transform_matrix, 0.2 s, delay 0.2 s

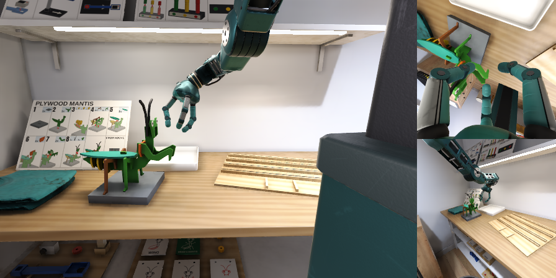R 553 156 953, -29 32 -90, -44 -88 -17, 50, tips 0 -33 153, 29 17 152, -29 17 152. Base. Camera -142 180 1073, 95 -18 -24, -19 -98 0
matrix: 0.854 -0.435 -0.286 0.553 -0.345 -0.884 0.316 0.156 -0.390 -0.171 -0.905 0.953; gripper: 0.050; thumb: 0.000 -0.033 0.153; index: 0.029 0.017 0.152; middle: -0.029 0.017 0.152
base: 0.000 0.000 0.000

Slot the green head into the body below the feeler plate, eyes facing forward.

done
